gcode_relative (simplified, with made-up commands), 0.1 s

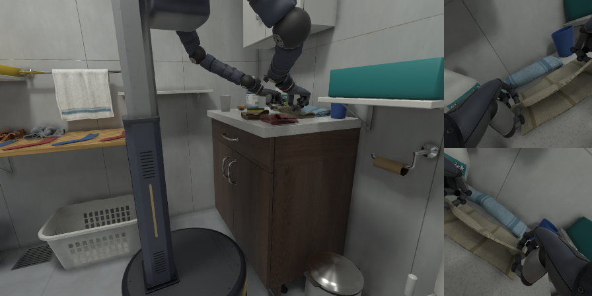R 562 -36 894, 26 8 -96, 97 -3 26, 0, tips 18 38 106, 20 54 107, 6 45 64, -10 42 57, -22 41 51. L 595 153 887, 26 -26 -93, -93 18 -31, 0, tips 18 -38 106, 21 -54 107, 6 -45 64, -10 -42 57, -22 -41 52. Base. Camera -162 -812 1000, 38 89 -26, 91 -41 -3

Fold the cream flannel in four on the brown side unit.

T1 G91 G1 X-1.1 Y0.2 Z-0.1 A0.0 B0.0 C0.0 S17.1
T1 M100 (thumb) -0.3 -4.1 0.4
T1 M100 (index) -1.0 5.9 0.3
T1 M100 (middle) 0.0 -0.2 2.4
T1 M100 (little) -0.5 -0.9 1.6
T2 G91 G1 X-1.5 Y0.0 Z0.1 A0.0 B0.0 C0.0 S21.6
T2 M100 (thumb) 0.1 5.5 -0.3
T2 M100 (index) -1.0 -6.9 -0.3
T2 M100 (ring) 0.1 0.5 1.4
T2 M100 (little) 0.5 0.6 2.1
